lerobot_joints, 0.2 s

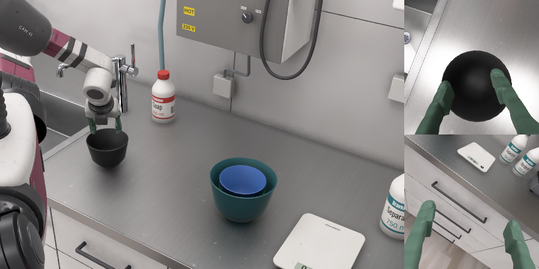R joints 14 44 64 -76 69 -100, 496 -308 1092, 49 72 -50, 87 -44 23, 100. L joints -34 98 100 -116 56 98, 256 567 1079, 8 43 -90, 98 -17 1, 57. Torso joints 945. Camera 199 -745 1901, 22 81 -54, 97 -23 4
{"right_j1.pos": 13.6, "right_j2.pos": 44.5, "right_j3.pos": 64.0, "right_j4.pos": -75.9, "right_j5.pos": 69.5, "right_j6.pos": -100.0, "right_grip.pos": 100, "left_j1.pos": -33.5, "left_j2.pos": 98.2, "left_j3.pos": 99.6, "left_j4.pos": -116.3, "left_j5.pos": 55.9, "left_j6.pos": 98.0, "left_grip.pos": 57, "t1.pos": 945.0}

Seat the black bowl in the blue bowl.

{"right_j1.pos": 13.6, "right_j2.pos": 44.5, "right_j3.pos": 64.1, "right_j4.pos": -76.0, "right_j5.pos": 69.4, "right_j6.pos": -99.9, "right_grip.pos": 100, "left_j1.pos": -33.5, "left_j2.pos": 98.2, "left_j3.pos": 99.7, "left_j4.pos": -116.3, "left_j5.pos": 56.1, "left_j6.pos": 97.9, "left_grip.pos": 57, "t1.pos": 945.0}
